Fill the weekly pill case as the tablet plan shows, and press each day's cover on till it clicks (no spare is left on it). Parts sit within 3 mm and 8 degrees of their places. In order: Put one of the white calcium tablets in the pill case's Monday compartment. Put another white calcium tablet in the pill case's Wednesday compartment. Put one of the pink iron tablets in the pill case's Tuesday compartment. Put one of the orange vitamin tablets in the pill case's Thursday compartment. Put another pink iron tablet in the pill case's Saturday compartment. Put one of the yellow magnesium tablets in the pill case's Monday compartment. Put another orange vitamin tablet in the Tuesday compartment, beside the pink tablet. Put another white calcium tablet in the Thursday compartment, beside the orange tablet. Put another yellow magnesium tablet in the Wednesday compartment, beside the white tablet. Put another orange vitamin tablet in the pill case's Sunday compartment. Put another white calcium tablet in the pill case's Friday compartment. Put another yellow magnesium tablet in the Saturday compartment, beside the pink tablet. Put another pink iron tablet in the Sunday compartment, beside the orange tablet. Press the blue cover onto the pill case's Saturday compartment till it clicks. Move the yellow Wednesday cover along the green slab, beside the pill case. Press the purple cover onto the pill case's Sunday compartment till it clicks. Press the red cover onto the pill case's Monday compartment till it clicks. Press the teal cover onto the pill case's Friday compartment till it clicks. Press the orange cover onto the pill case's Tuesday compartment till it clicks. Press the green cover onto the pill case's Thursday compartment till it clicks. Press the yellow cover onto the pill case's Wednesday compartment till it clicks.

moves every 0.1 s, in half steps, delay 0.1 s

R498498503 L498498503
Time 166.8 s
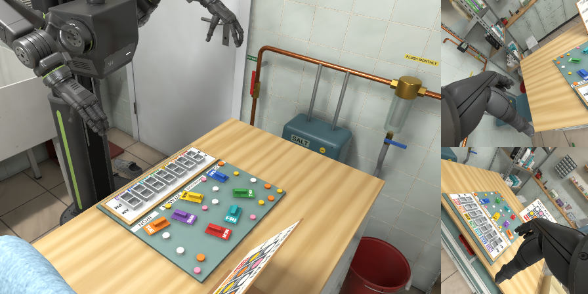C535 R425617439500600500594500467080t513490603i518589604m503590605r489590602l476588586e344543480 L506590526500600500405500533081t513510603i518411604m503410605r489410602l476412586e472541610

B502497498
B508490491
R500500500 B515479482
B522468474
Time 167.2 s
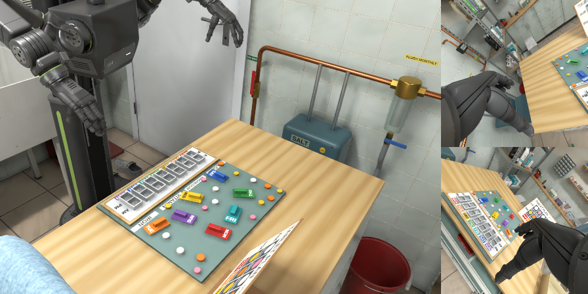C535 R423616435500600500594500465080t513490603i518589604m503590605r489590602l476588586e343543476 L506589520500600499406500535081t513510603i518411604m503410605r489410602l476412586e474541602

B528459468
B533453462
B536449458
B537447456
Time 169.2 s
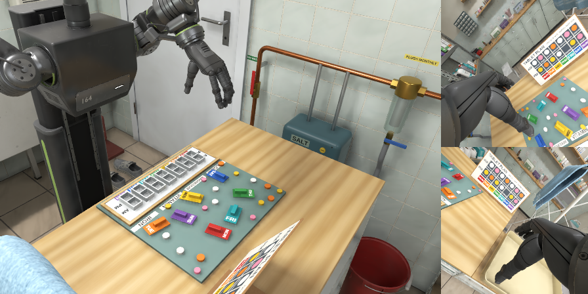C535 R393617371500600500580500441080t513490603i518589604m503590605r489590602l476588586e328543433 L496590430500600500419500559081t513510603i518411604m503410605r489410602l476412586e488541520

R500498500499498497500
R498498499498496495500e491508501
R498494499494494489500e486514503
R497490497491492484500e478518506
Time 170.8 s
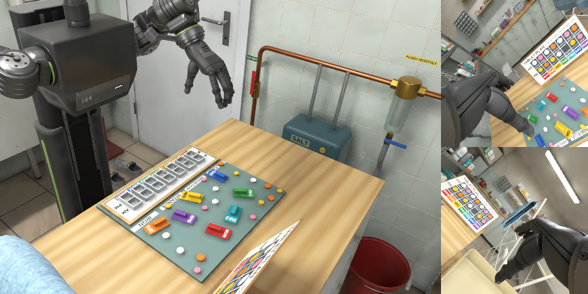C535 R387615352540578452571441462080t513490603i518589604m503590605r489590602l476588586e307575437 L496590430500600500419500559081t513510603i518411604m503410605r489410602l476412586e488541520

R480566464477516510500e485598483
R494580472484512518500e495596474
R512590481493506523500e502592468
R536598491502494529500e514590454 Le499502497
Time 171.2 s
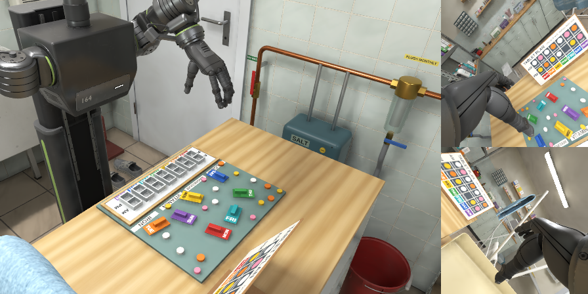C535 R384627346530575441572441462080t513490603i518589604m503590605r489590602l476588586e305591433 L496590430500600500419500559081t513510603i518411604m503410605r489410602l476412586e488541520

R570602502512480535500e528582434
R611598514525464540500e552568402
R645580529534448544500e578540374
R663550545541436544500e597514362
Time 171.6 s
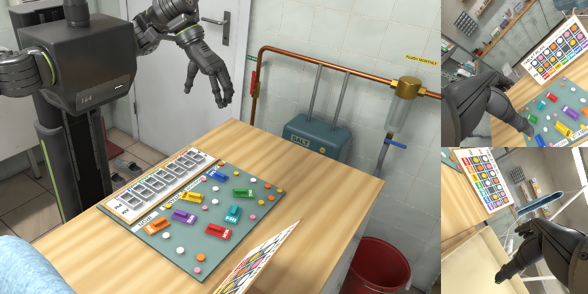C535 R399644347522586454587461469080t513490603i518589604m503590605r489590602l476588586e312603420 L496590430500600500419500559081t513510603i518411604m503410605r489410602l476412586e488541520

R659516561542430540500e608490368
R643488574539430537500e613472383
R621470580534432533500e609462403
R601458583529436531500
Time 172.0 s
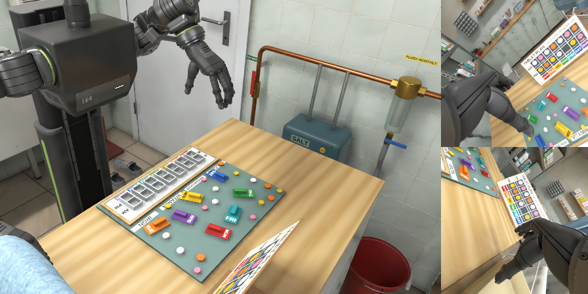C535 R423646357513597482599486500080t513490603i518589604m503590605r489590602l476588586e329600400 L496590430500600500419500559081t513510603i518411604m503410605r489410602l476412586e488541520

R581452577525442525500
R565452571520448521500
R549456560515456517500
R535462548510464513500e557468475
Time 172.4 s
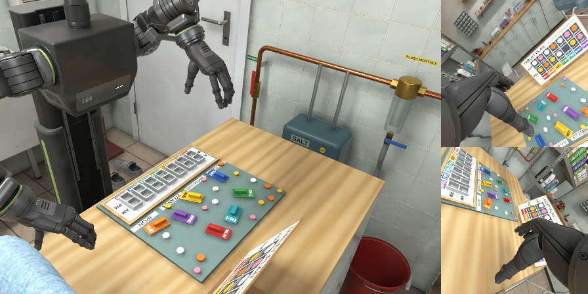C535 R434639369503600496596498529080t513490603i518589604m503590605r489590602l476588586e343594391 L496590430500600500419500559081t513510603i518411604m503410605r489410602l476412586e488541520

R522472537508474507500e538472485
R511482521
R504490512
hold
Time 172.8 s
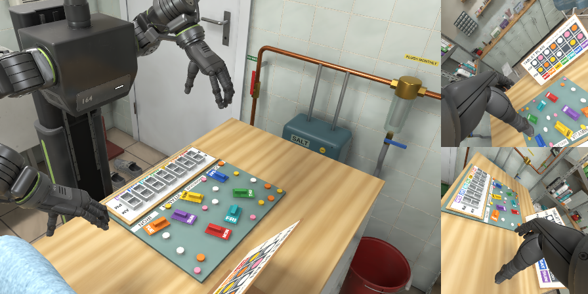C535 R437635374500600500592500540080t513490603i518589604m503590605r489590602l476588586e348590389 L496590430500600500419500559081t513510603i518411604m503410605r489410602l476412586e488541520

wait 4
R500496504
R498496506
hold
hold
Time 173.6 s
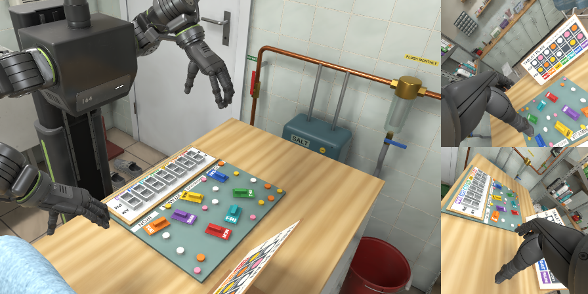C535 R437635374500600500592500540080t513490603i518589604m503590605r489590602l476588586e348590389 L496590430500600500419500559081t513510603i518411604m503410605r489410602l476412586e488541520

hold
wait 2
Li499500500m500510501r500506501l500501500
Li497500500m500537490r500528499l501515506
Li496500500m501549470r501552479l504541500
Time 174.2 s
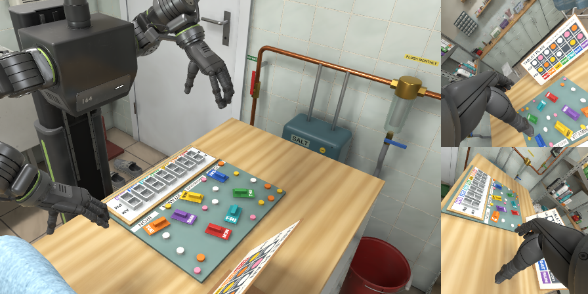C535 R437635374500600500592500540080t513490603i518589604m503590605r489590602l476588586e348590389 L496590430500600500419500559080t513510603i517411604m503425605r489420603l477416588e488541520

Li496500500m502537462r502547457l506552479
Lm501517471r500526459l504537462
Lm501504487r501506477l501514466
Lm500502494l500500482
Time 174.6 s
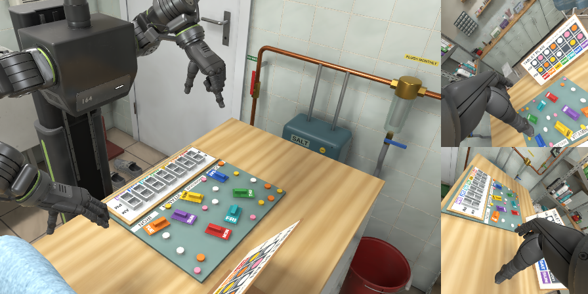C535 R437635374500600500592500540080t513490603i518589604m503590605r489590602l476588586e348590389 L496590430500600500419500559060t513511603i513412604m505463567r491467560l482468557e488541520

Lm500500496r501500498l500500494
L503508508500502500500t500495501i500505501m500500497r500499496l501500498
L515528517500508500500t500491500i500510496
L528554526500514500500t500489496i500512491
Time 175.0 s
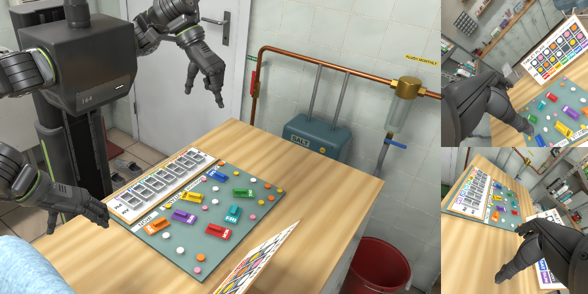C535 R437635374500600500592500540080t513490603i518589604m503590605r489590602l476588586e348590389 L497591430500600500420500560052t513506604i513419606m505463563r492466556l482467550e489541520

L544582537500522500500t500487489i500509488
L554600543500526500500t500488487i500509489e559544542
L559610547500528500500t501489490i501510494e559550547
L558612549500530500500t500489495i501511497e556554548
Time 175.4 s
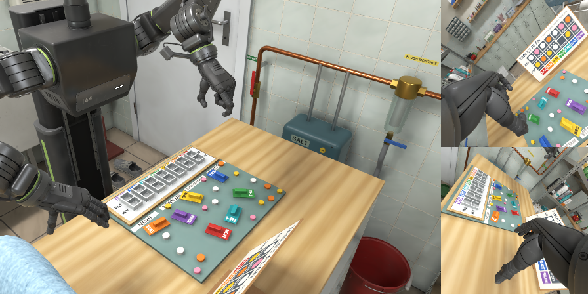C535 R437635374500600500592500540080t513490603i518589604m503590605r489590602l476588586e348590389 L505606436500600500429500570029t513490592i513433592m505463563r492466555l482467550e497548527

L558614549500530500500t501490499i501505500e556562548
L558614549499530502500t500496500i500505500e553566545
L560614549499530502500i500503500e551572546
L560614549500530500500e553590547
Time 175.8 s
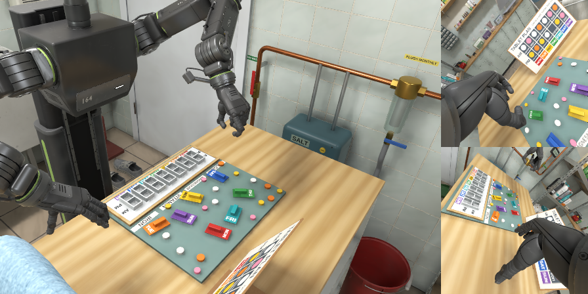C535 R437635374500600500592500540080t513490603i518589604m503590605r489590602l476588586e348590389 L515625443500600500442499581017t514482591i514441592m505463563r492466555l482467550e506558535

L560614549498530499500t500499500i500501500
L560614549498528499500t500499499i500502499e544602547
L560614549498528499500t501493498i502508497m500500498r500500498l500500498e536600546
L558612549500528500500t500499500i500501500m501500500r501500500l500500499
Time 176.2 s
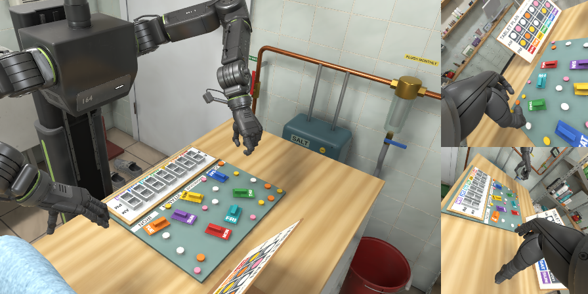C535 R437635374500600500592500540080t513490603i518589604m503590605r489590602l476588586e348590389 L525643451500600500456500590014t514480590i515444590m505463562r492466555l482467550e513574543

L555608545500526500500t500500501i499498501m500500501r500500501
L545596537500524500500m500500501r500500501l500500501
L532578528499518497500
L519556518499514497500i500499500
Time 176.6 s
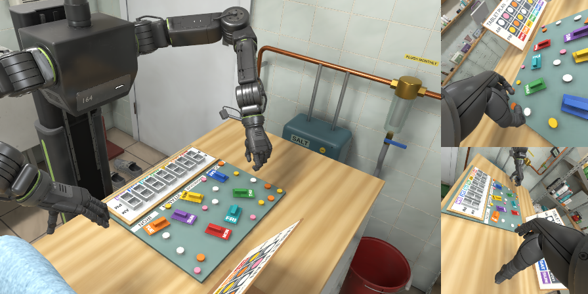C535 R437635374500600500592500540080t513490603i518589604m503590605r489590602l476588586e348590389 L533660457499600500469500595015t514480591i514442591m505463563r492466556l482467550e516585547

hold
R499498502
L501502503
hold
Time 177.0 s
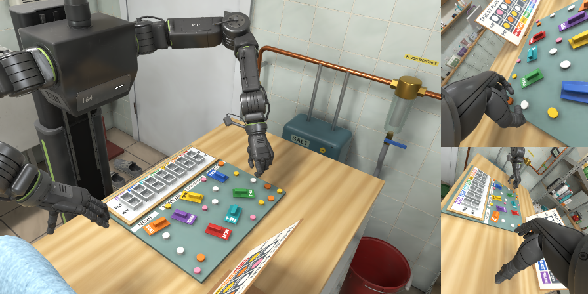C535 R437635374500600500592500540080t513490603i518589604m503590605r489590602l476588586e348590389 L534664458500600500472500596015t514480591i514441591m505463562r492466556l482467550e516587547

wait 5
L496498505
hold
hold
hold
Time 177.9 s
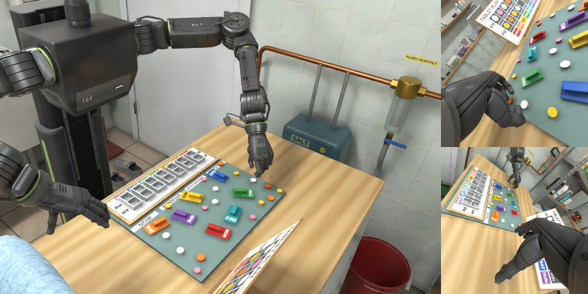C535 R437635374500600500592500540080t513490603i518589604m503590605r489590602l476588586e348590389 L534664458500600500472500596015t514480591i514441591m505463562r492466556l482467550e516587547

hold
L499506502
L499516502
L499536502e503532493
L499552504e503540493
L499552504
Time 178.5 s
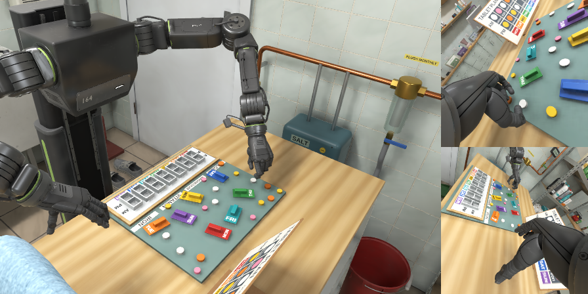C535 R437635374500600500592500540080t513490603i518589604m503590605r489590602l476588586e348590389 L534667458500600500472500596015t514480591i514441591m505463562r492466556l482467550e517591547

L499540504
L499522502
hold
L497502501500500500500
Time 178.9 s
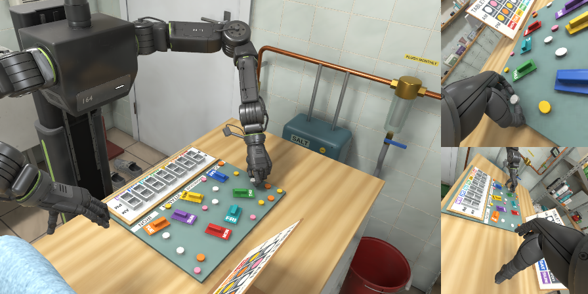C535 R437635374500600500592500540080t513490603i518589604m503590605r489590602l476588586e348590389 L534673458500600500472500596015t514480591i514442591m505463562r492466556l482467550e517594546

hold
hold
Lt501499500
hold
Li500500501
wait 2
L499494502t500495500i500505501
L500490500
L500490500i501505500
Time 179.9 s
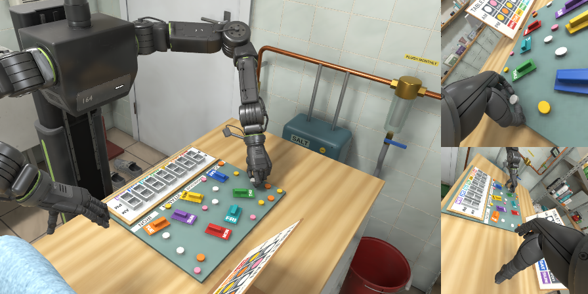C535 R437635374500600500592500540080t513490603i518589604m503590605r489590602l476588586e348590389 L534673458500600500472500596011t514477591i514444592m505463562r492466556l482467550e517594546

Li500505499
Li500504499
Lt500498500
Lt500501499
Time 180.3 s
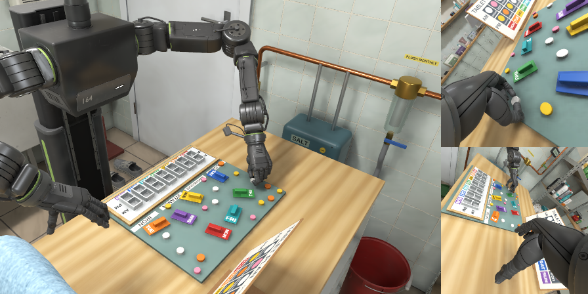C535 R437635374500600500592500540080t513490603i518589604m503590605r489590602l476588586e348590389 L534672458500600500472500596006t514475591i515448592m505464562r492466556l482467550e517594546

Lt500500499i500502499m500500498r500500498l500500498
Lt501498499i501503499m500500497
Lr500500497l501500498
Lm500500497l501499498
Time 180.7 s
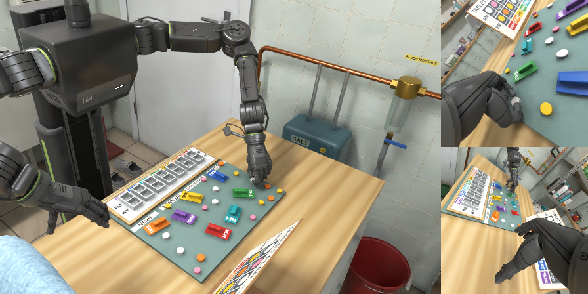C535 R437635374500600500592500540080t513490603i518589604m503590605r489590602l476588586e348590389 L534672458500600500472500596006t514475591i515449592m505463560r492466554l482467548e517594546

L499494504t500497499i500503499
L496474505r500499498
L488450508500502500500l500500499
L457444522500508500500
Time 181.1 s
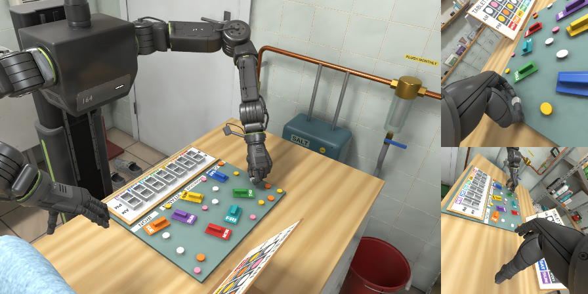C535 R437635374500600500592500540080t513490603i518589604m503590605r489590602l476588586e348590389 L534670458500600500472500596006t514475591i515449592m505463558r492466552l482466547e517592547

L421452538500514500500
L391470552500518500500e492482557
L378484559500520500500e491490561
L373494562499522502500e490498558
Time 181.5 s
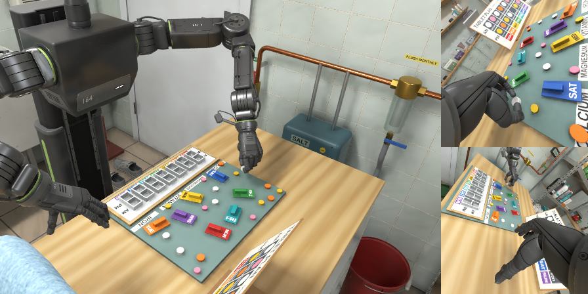C535 R437635374500600500592500540080t513490603i518589604m503590605r489590602l476588586e348590389 L522663464501600500479500598006t514475591i515449592m505464558r492465551l482467546e516589556

L373498562501522503500
L377502561501522503500
L386504556501520503500
L407510545499516502500
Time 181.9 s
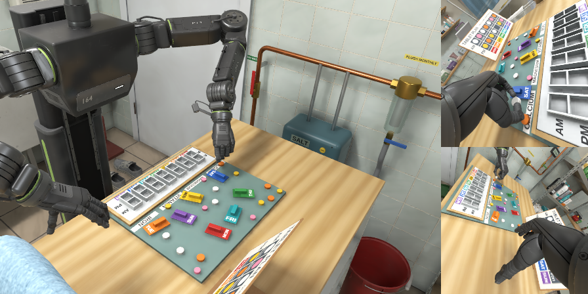C535 R437635374500600500592500540080t513490603i518589604m503590605r489590602l476588586e348590389 L502663473500600500491500600006t514475591i515449592m505464558r492465551l482467546e514590565

L431514533499512502500
L460512519500508500500
L481508510
hold
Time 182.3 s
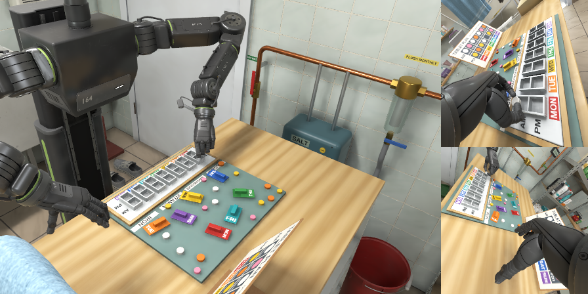C535 R437635374500600500592500540080t513490603i518589604m503590605r489590602l476588586e348590389 L491665478500600500497500600006t514475591i515449592m505464558r492465551l482467546e513593567

hold
hold
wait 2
L497504501
L498508499
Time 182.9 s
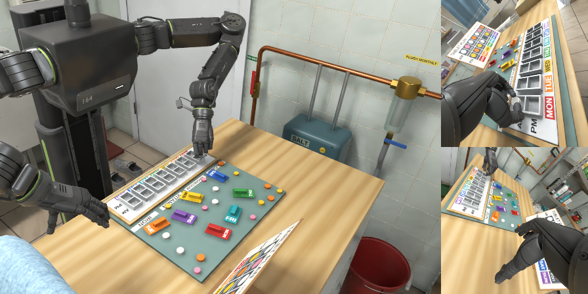C535 R437635374500600500592500540080t513490603i518589604m503590605r489590602l476588586e348590389 L491665478500600500498500600006t514475591i515449592m505464558r492465551l482467546e513593567

L498514499
L500516500
L499512502
hold
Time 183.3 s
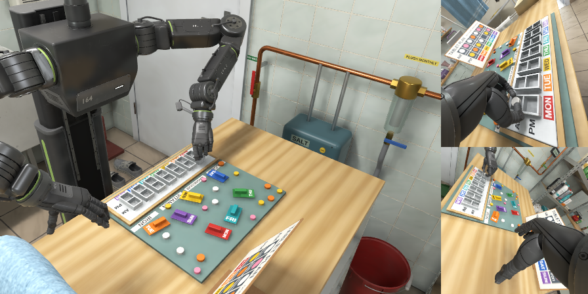C535 R437635374500600500592500540080t513490603i518589604m503590605r489590602l476588586e348590389 L491668478500600500498500600006t514475591i515449592m505464558r492465551l482467546e514595567

hold
hold
L499500502
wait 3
Lt500498499i500502499
L499500502499498502500t500499500i500501500
Lt500501500i500499500
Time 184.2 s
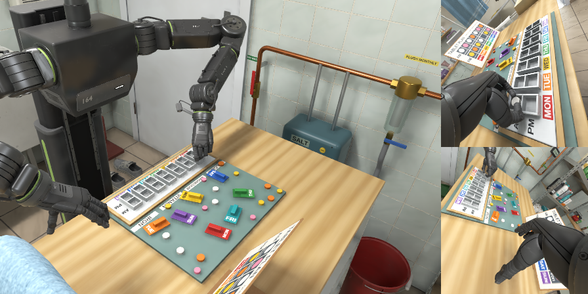C535 R437635374500600500592500540080t513490603i518589604m503590605r489590602l476588586e348590389 L491668478500600500498500600006t514475591i515449592m505464558r492465551l482467546e514595567

L500496500t500502500i500498500
L504484489500500500500t500502500i500497500
L514470471t500503500i500495500r500500501e507472471
L528468440t500501500i499496500m500500502r500500502l500500501e513466441
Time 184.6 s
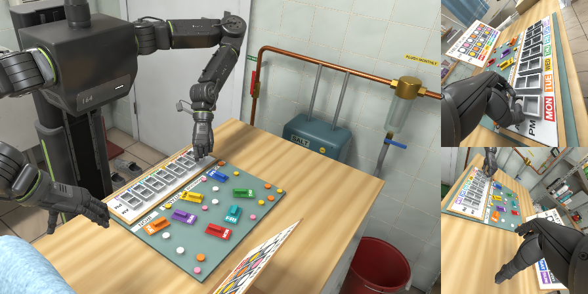C535 R437635374500600500592500540080t513490603i518589604m503590605r489590602l476588586e348590389 L492666476500600500497500600010t514478591i515446592m505464558r492466551l482467546e514594565

L541474413m500500503r500501502e514466409
L549486392t500499500m500500504r500501502l500500501
L553494383r500500502l500500501
L550504389498502499500r500500502l500500501
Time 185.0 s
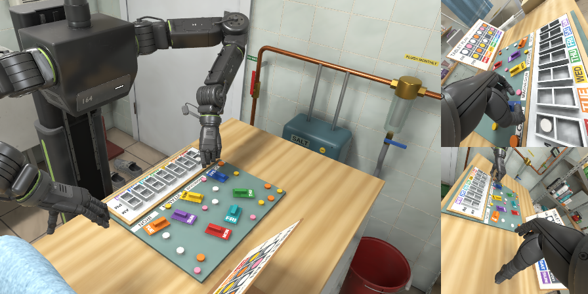C535 R437635374500600500592500540080t513490603i518589604m503590605r489590602l476588586e348590389 L499663460499600501497499600011t514478591i514444592m505464562r492466554l482467547e516589550

L546516400l500500501
L534528430l500500501
L521536459l500501502
L508536484
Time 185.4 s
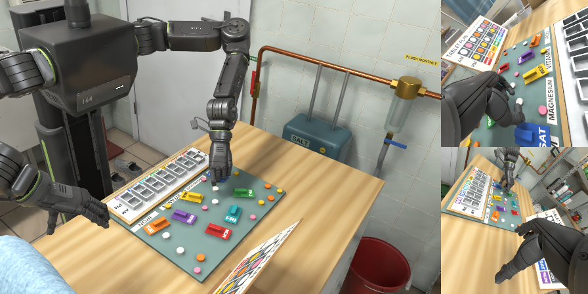C535 R437635374500600500592500540080t513490603i518589604m503590605r489590602l476588586e348590389 L505667447499600501498499600011t514477591i514444592m505464562r492466555l482467549e516591537

L503528497e500514485
L499522502
L499518502
hold
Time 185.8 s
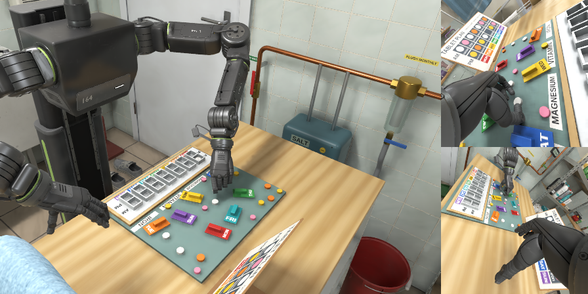C535 R437635374500600500592500540080t513490603i518589604m503590605r489590602l476588586e348590389 L505671446500600500498500600011t514477591i514444592m505464562r492466555l482468550e516593535

hold
hold
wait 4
L500500504t500495500i501505500
hold
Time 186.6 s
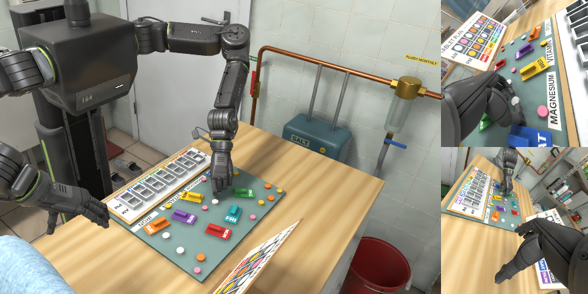C535 R437635374500600500592500540080t513490603i518589604m503590605r489590602l476588586e348590389 L506672446500600500498500600011t514477591i514444592m505464562r492466555l482468550e516593535

Li500505500
Li500503500
Lt500501498i500503498
Lm500500498r500500498l501499498
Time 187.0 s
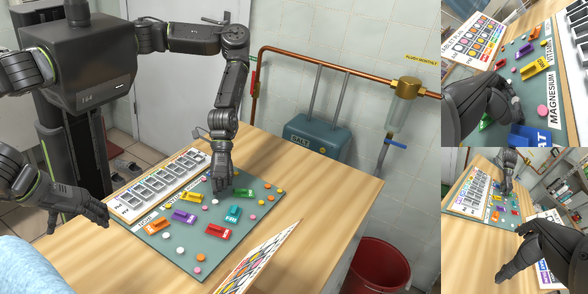C535 R437635374500600500592500540080t513490603i518589604m503590605r489590602l476588586e348590389 L506672446500600500498500600005t514474591i515448593m505464562r492466555l482468550e516593535

Lt501498498i501504498m500500497
L499496502r500500498
L499476504i500502500m500500498r500500498l500500498
L491456505m500500498
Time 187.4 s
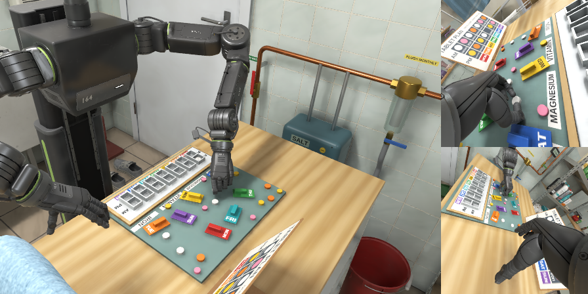C535 R437635374500600500592500540080t513490603i518589604m503590605r489590602l476588586e348590389 L506672446500600500498500600006t515475590i515449591m505464559r492466553l483467548e516593535

L464446520r499499499
L434452536t500497499i501503499r499499499
L407466549
L394482557e500506526
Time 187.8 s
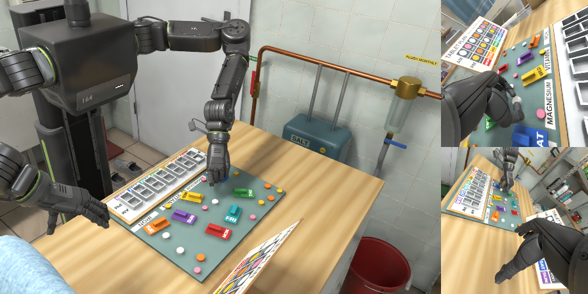C535 R437635374500600500592500540080t513490603i518589604m503590605r489590602l476588586e348590389 L500664449500600500498500600006t515475590i515449592m505464557r491466551l482467546e516590540

L394494555
L404502552
L424510541
L445514530
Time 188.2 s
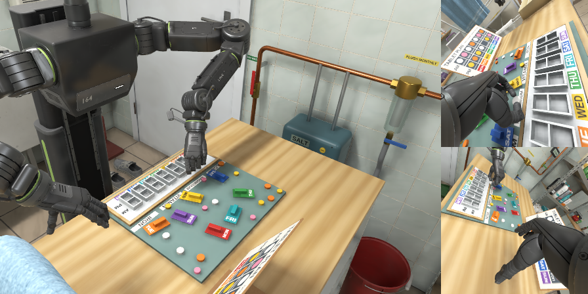C535 R437635374500600500592500540080t513490603i518589604m503590605r489590602l476588586e348590389 L483663458500600500498500600006t515475590i516449592m505464557r491466551l482467546e517593543

L469518518
L486518509
L493518506
L497516503
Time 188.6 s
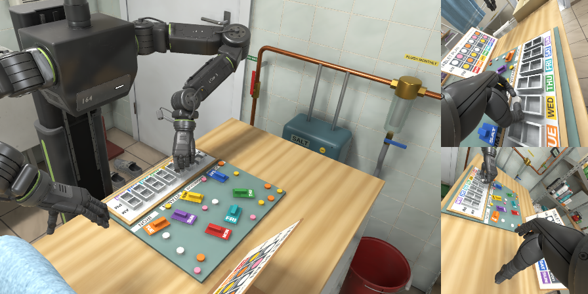C535 R437635374500600500592500540080t513490603i518589604m503590605r489590602l476588586e348590389 L478666460500600500498500600006t515475590i516449592m505464557r491466551l482467546e517597543

hold
hold
hold
hold
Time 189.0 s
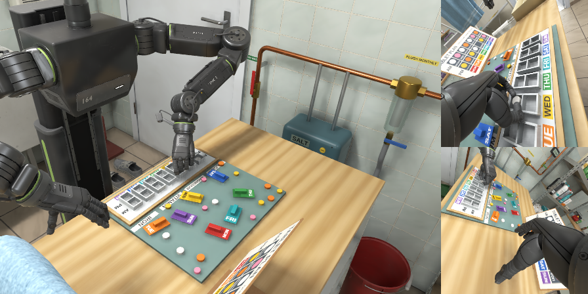C535 R437635374500600500592500540080t513490603i518589604m503590605r489590602l476588586e348590389 L478668460500600500498500600006t515475590i516449592m505464557r491466551l482467546e517598543

hold
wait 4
L501502503
Lt500498499i500503498
hold
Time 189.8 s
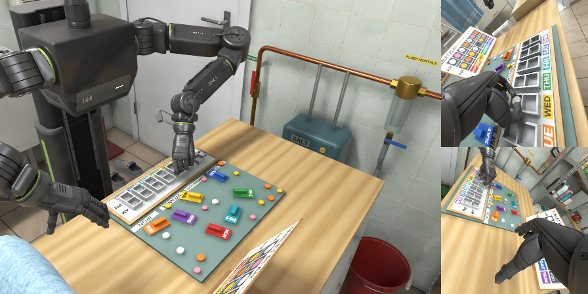C535 R437635374500600500592500540080t513490603i518589604m503590605r489590602l476588586e348590389 L478668460500600500498500600006t515475590i515449592m505464557r491466551l482467546e517598543

hold
hold
L503500503
L504500501
L504500501
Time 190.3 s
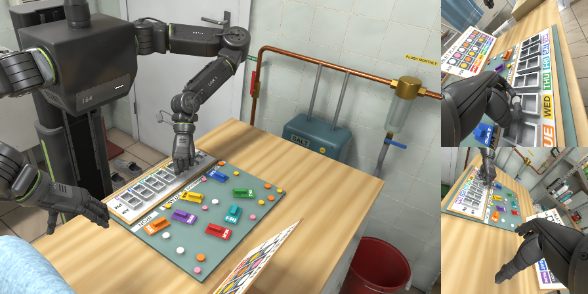C535 R437635374500600500592500540080t513490603i518589604m503590605r489590602l476588586e348590389 L478668460500600500498500600006t515475591i515449591m505464557r491466551l482467546e517598543

hold
hold
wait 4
L501500503500498500500t500499500i500501500
Lt501500500i500501500
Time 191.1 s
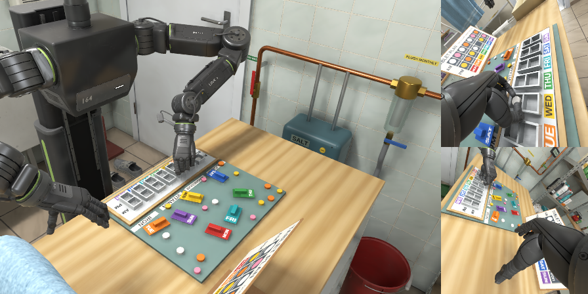C535 R437635374500600500592500540080t513490603i518589604m503590605r489590602l476588586e348590389 L478668460500600500498500600006t515475591i515449591m505464557r491466551l482467546e517598543

Lt500501500i500499500
L501498503t500502500i500498500
L508484501
L522470498
